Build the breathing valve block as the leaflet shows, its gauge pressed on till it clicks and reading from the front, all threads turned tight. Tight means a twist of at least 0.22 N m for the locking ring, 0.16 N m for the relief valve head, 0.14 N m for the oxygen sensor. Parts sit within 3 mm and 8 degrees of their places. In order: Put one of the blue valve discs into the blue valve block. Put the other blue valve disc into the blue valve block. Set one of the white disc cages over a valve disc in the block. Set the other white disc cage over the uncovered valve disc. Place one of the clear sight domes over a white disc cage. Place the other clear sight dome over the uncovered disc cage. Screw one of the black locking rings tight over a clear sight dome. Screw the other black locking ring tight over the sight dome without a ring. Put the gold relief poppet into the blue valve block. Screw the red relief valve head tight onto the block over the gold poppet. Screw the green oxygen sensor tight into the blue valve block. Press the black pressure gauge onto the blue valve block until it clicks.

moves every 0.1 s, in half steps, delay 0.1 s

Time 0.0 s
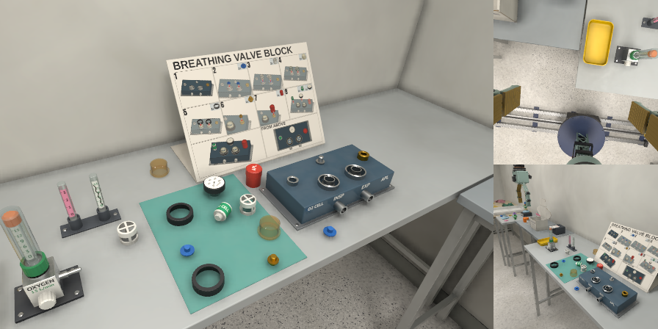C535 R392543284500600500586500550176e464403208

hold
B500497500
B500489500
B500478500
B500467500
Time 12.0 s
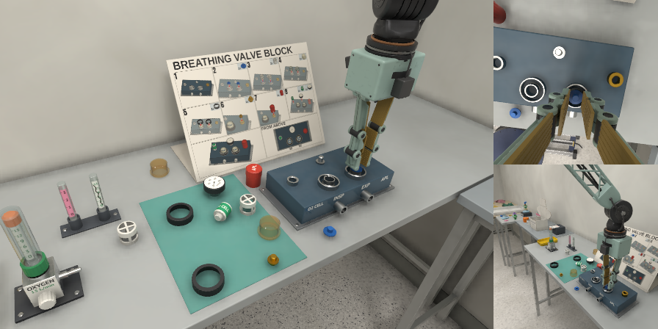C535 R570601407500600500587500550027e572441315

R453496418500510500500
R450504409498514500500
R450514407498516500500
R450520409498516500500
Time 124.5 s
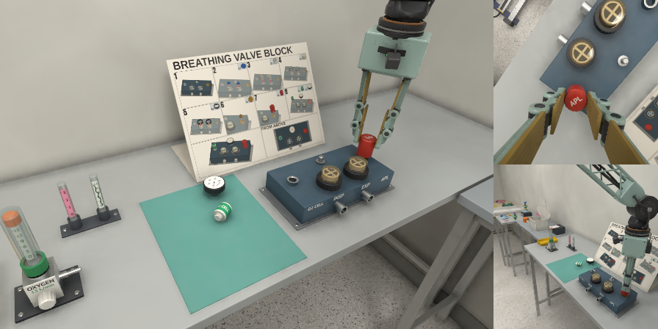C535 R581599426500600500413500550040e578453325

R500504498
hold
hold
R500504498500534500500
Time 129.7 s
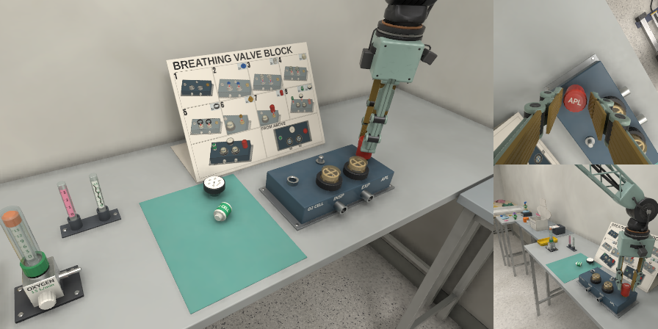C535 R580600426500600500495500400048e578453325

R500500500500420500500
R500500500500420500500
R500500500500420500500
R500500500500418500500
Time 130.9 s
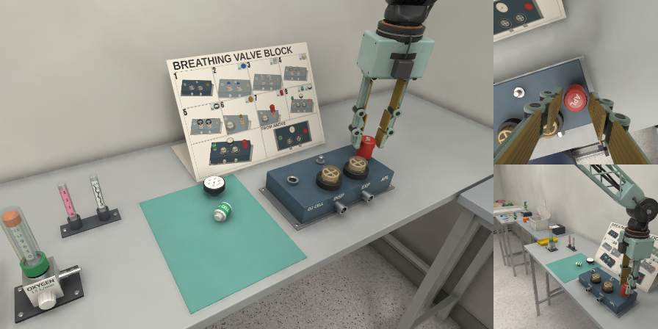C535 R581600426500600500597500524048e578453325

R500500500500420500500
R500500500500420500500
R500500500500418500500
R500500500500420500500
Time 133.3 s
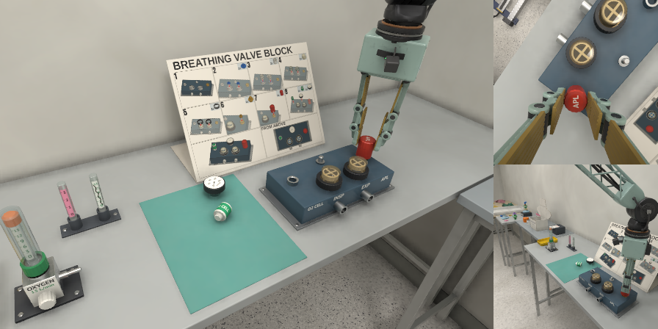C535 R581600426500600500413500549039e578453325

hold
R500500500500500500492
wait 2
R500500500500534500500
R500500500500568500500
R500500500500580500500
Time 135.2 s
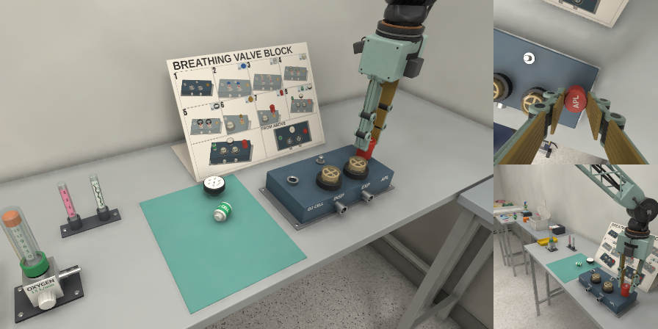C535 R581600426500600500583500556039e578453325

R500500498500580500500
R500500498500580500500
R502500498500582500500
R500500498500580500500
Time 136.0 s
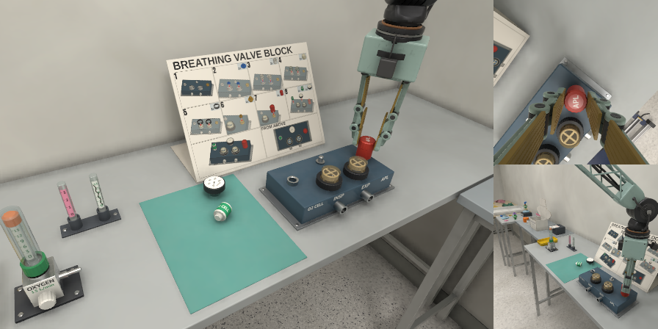C535 R581600426500600500580500439039e578453325

R500500498500582500500
R500500498500582500500
R500500498500580500500
R500500498500580500500
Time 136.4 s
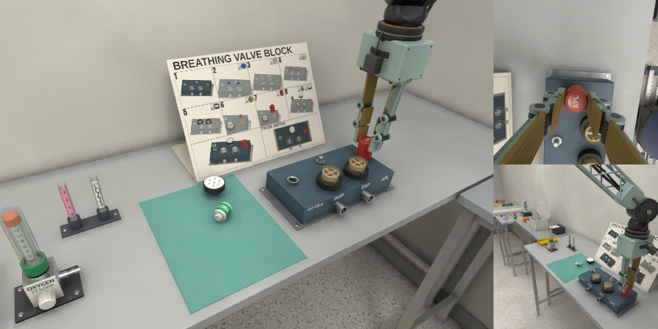C535 R581600426500600500529500404039e578453325

R500500498500582500500
R500500498500582500500
R500500498500580500500
R500500498500580500500
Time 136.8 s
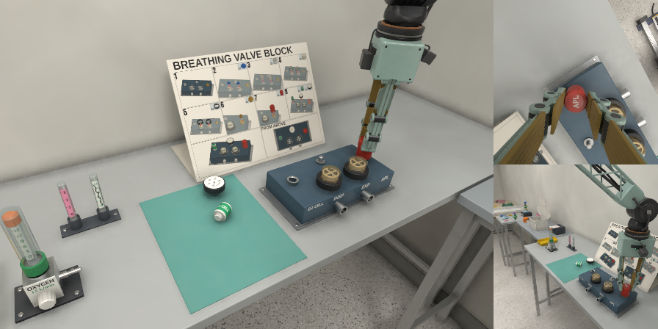C535 R581600426500600500468500405039e578453325

R500500500500580500500
R500500500500574500500
R500500500500564500500
R500500500500546500500
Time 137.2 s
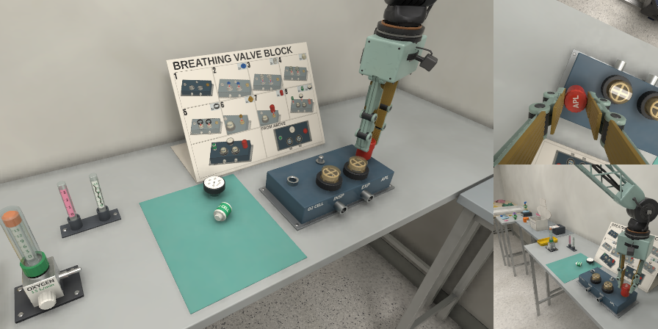C535 R581600426500600500422500438039e578454326

R500500500500528500510
R500500500500514500500
hold
hold
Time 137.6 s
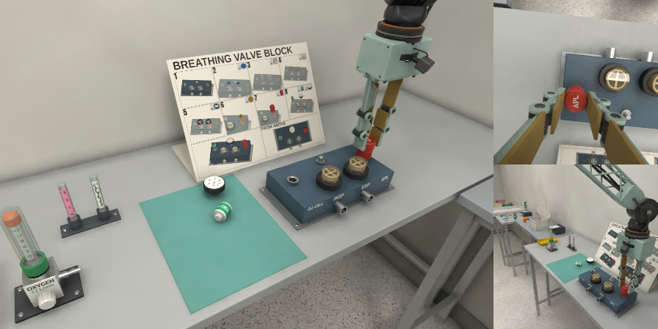C535 R581600426500600500411500454044e578454326

hold
R500500500500478500500
R500500500500446500500
R500500500500426500500
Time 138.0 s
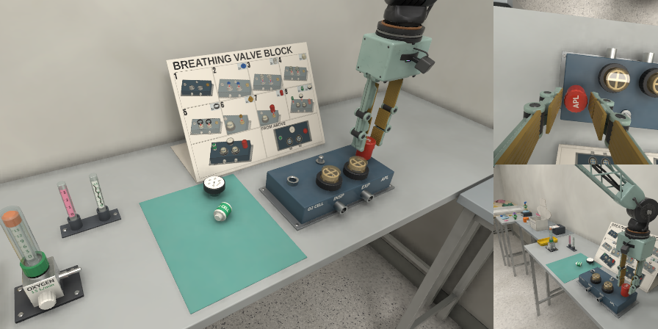C535 R581600426500600500418500443049e578454326

R500500500500420500500
R500500500500418500500
R500500500500418500500
R500500500500418500500
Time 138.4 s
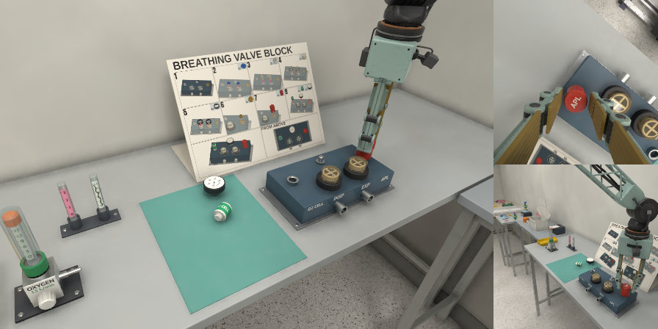C535 R581600426500600500465500406049e578453326

R500500500500420500500
R500500500500420500500
R500500500500420500500
R500500500500420500500
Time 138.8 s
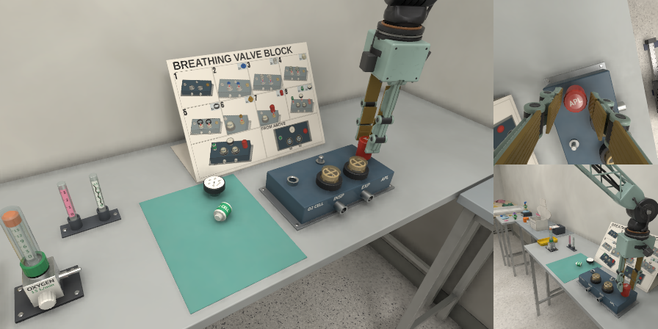C535 R581600426500600500526500403049e578453325

R500500500500420500500
R500500500500420500500
R500500500500420500500
R500500500500420500500
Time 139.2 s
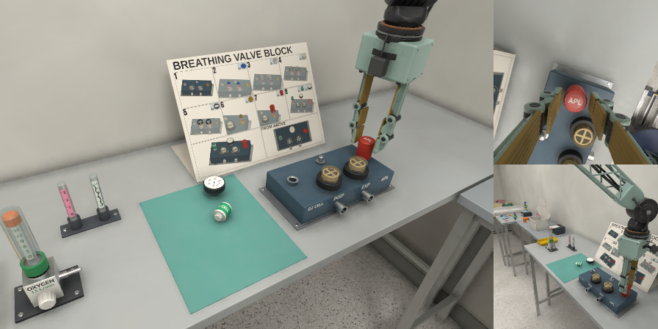C535 R581600426500600500577500436049e578453325

R500500500500418500500
R500498500500418500500
R500500500500420500500
R500500500500420500500
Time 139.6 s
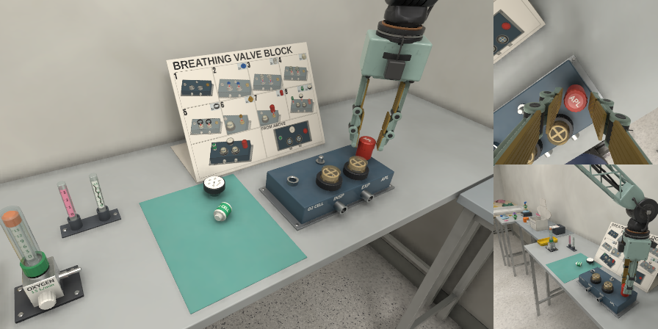C535 R581600426500600500600500493049e578453325

R500500500500420500500
R500500500500420500500
R500500500500420500500
R500500500500418498500
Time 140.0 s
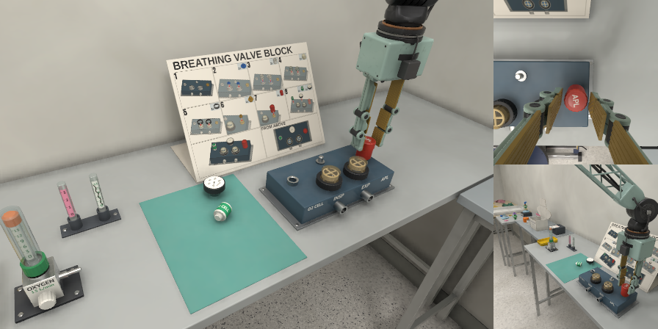C535 R581600426500600500585500552049e578453325

R500500500500418498500
R500500500500420500500
R500500500500420500500
R500500500500420500500
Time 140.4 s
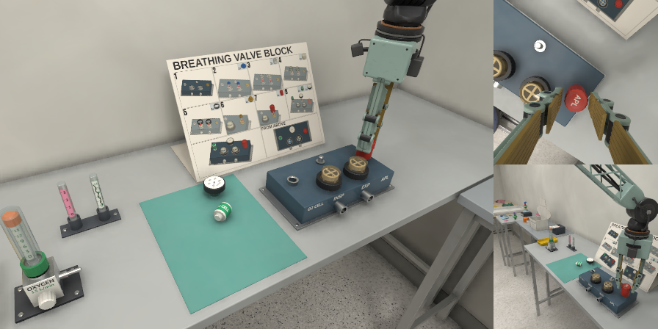C535 R581600426500600500539500592049e578453325

R498500500500420500500
R500500500500420500500
R500500500500420500500
R500500500500420500500
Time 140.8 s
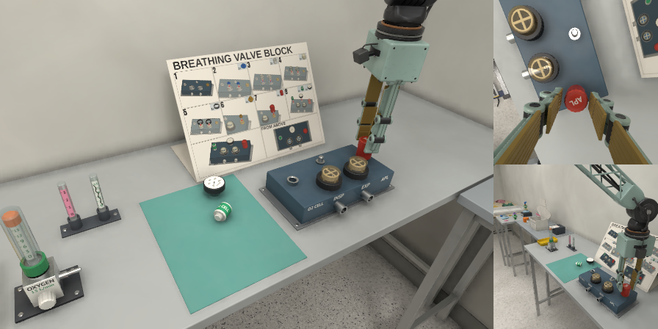C535 R581600426500600500478500598049e578453325

R500500500500420500500
R500500500500422500500
R500500500500432500500
R500500500500446500500
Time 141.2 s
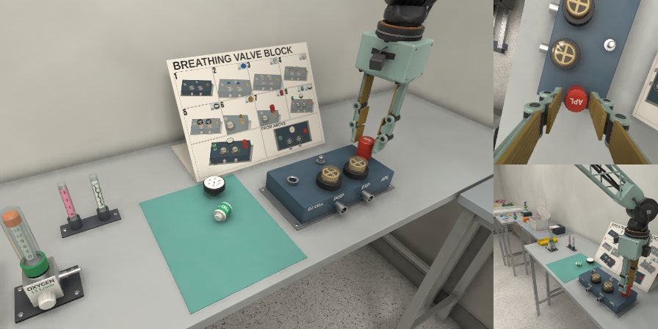C535 R581600426500600500427500568049e578453325

R500500500500466500500
R500500500500482500500
hold
R500500500500498500500
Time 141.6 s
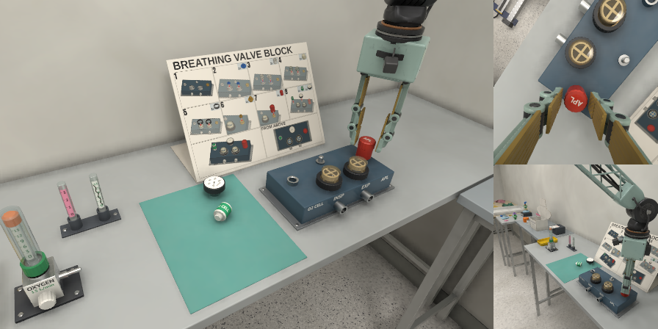C535 R581600426500600500413500550049e578453325

R500500500500500500485
hold
hold
hold
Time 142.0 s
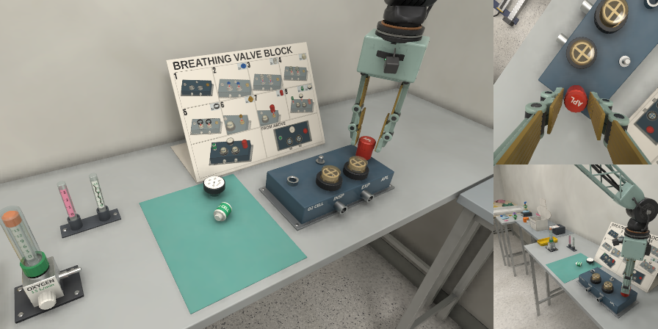C535 R580600426500600500413500549040e578453325

hold
hold
R500500500500534500490
R500500500500570500500
R500500500500582500500
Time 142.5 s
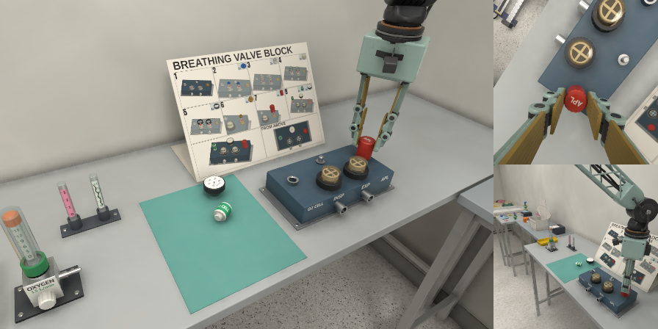C535 R580600426500600500423500564039e578453325

R502500500500580500500
R502500500500580500500
R502500500500582500500
R502500500500580500500
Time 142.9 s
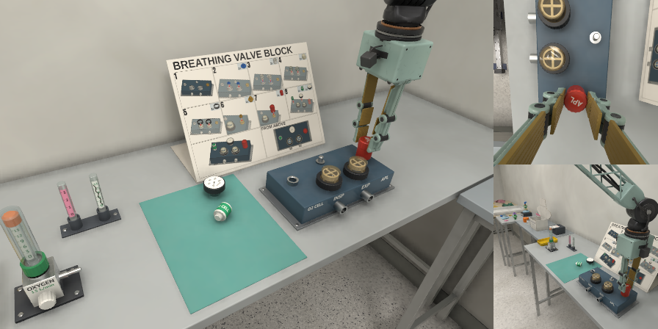C535 R580600426500600500475500597039e578453326

R502500500500580500500
R502500498500580500500
R502500498500580500500
R502500498500582500500
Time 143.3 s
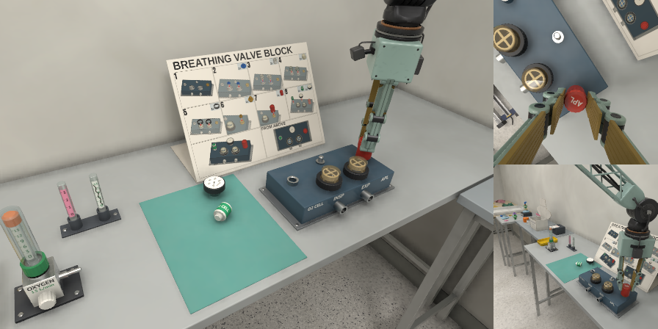C535 R580600426500600500535500594039e578454326

R502500498500582500500
R502500498500580500500
R502500498500580500500
R502500498500580500500
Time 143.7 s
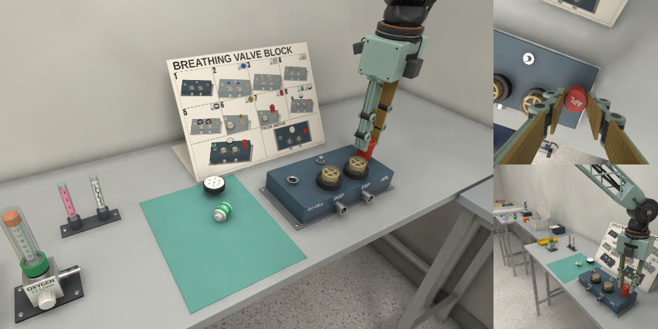C535 R580600426500600500583500555039e578454326

R502500498500582500500
R502500498500580500500
R500500498500580500500
R500500498500580500500
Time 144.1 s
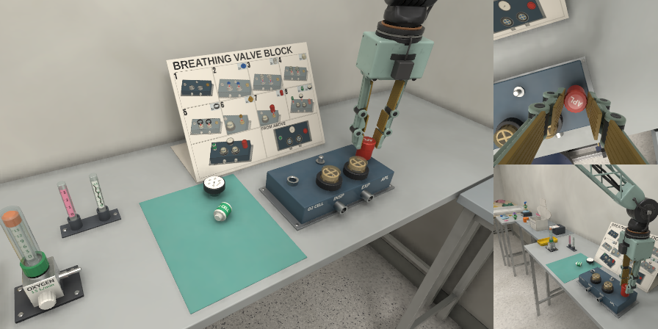C535 R581600426500600500600500497039e578454326

R500500498500580500500
R500500498500582500500
R500500498500582500500
R500500498500580500500
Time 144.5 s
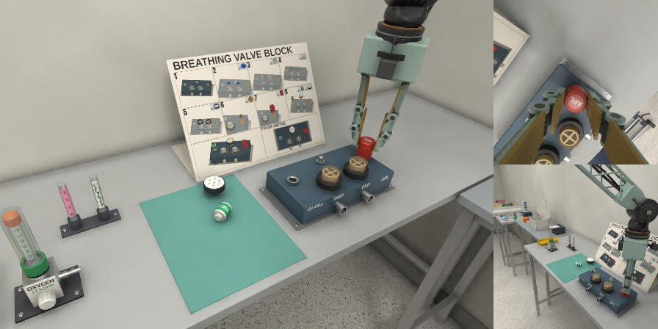C535 R581600426500600500579500439039e578453326

R500500498500580500500
R500500498500580500500
R500500498500580500500
R498500498500582500500
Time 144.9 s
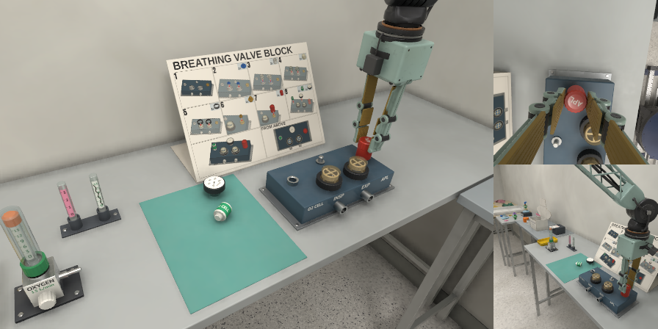C535 R581600426500600500530500404039e578453326

R498500498500582500500
R498500498500580500500
R500500498500580500500
R500500500500580500500
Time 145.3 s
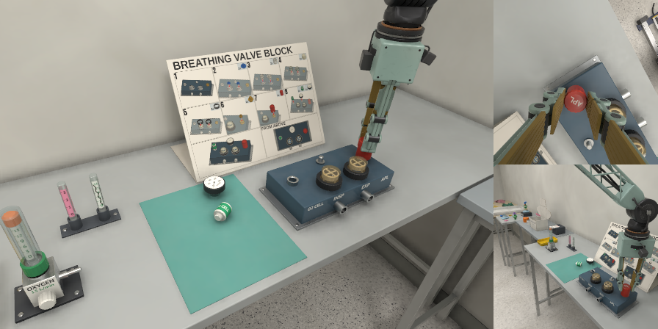C535 R581600426500600500469500405039e578453326

R500500500500580500500
R498500500500574500500
R498500500500564500500
R500500500500546500500
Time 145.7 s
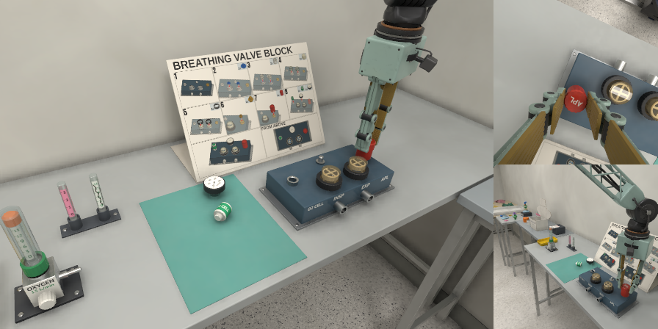C535 R581600426500600500422500438039e578454326

R500500500500528500510
R500500500500514500509
hold
hold
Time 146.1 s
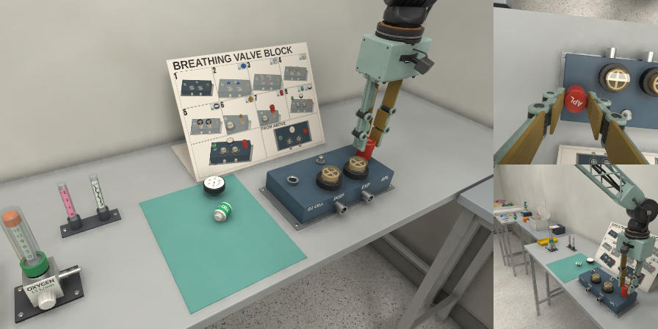C535 R581600426500600500411500454049e578454326

hold
R500500500500478500500
R500500500500446500500
R500500500500426500500
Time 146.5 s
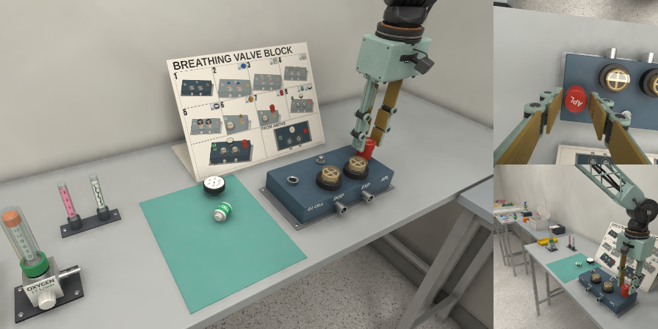C535 R581600426500600500417500444048e578454326

R500500500500420500500
R500500500500418500500
R500500500500418500500
R500498500500420500500
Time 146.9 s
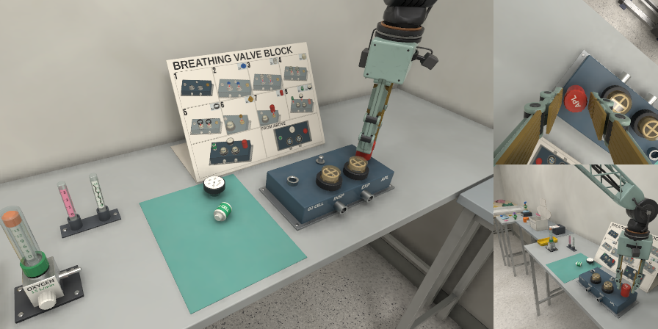C535 R581601426500600500465500406048e578453326

R500498500500420500500
R500500500500420500500
R500502500500420500500
R500500500500420500500
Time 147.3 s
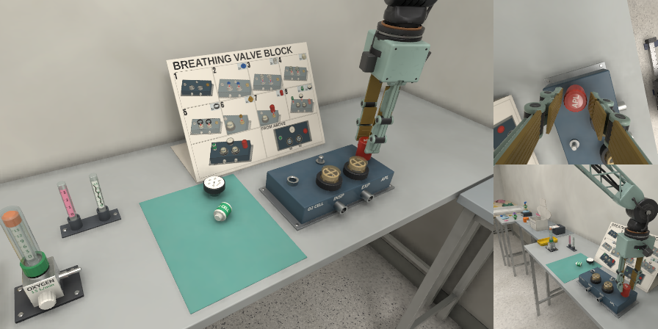C535 R581600426500600500525500403048e578453325

R500500500500420500500
R500500500500420500500
R500500500498420500500
R500500500500420500500
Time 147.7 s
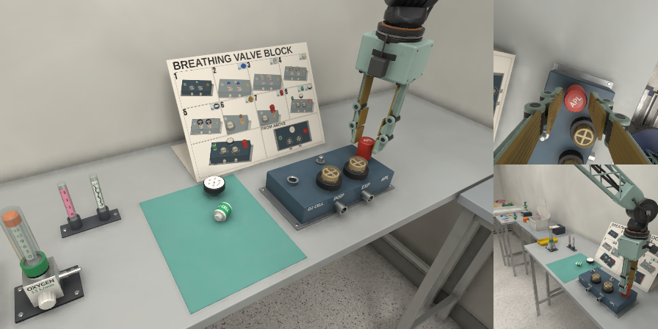C535 R581600426500600500577500436048e578453326

R500500500500420500500
R500500500500420500500
R500500500500420500500
R500500500500420500500
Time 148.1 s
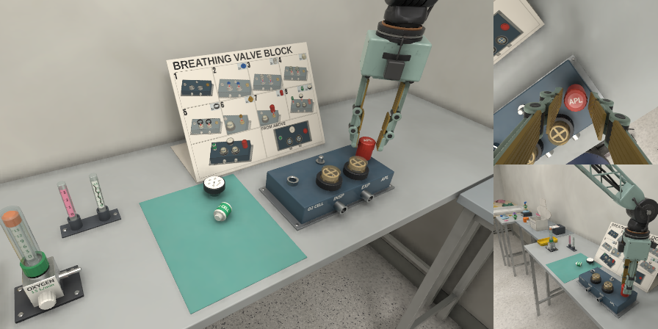C535 R581600426500600500600500492049e578454326

R500500500500420500500
R500500500500428500500
R500500500500440500500
R500500500500458500500
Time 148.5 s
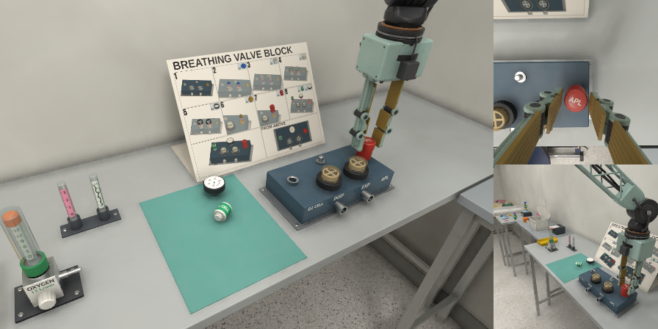C535 R581600426500600500588500547048e578454326

R500500500500474500500
R500500500500486500500
hold
hold
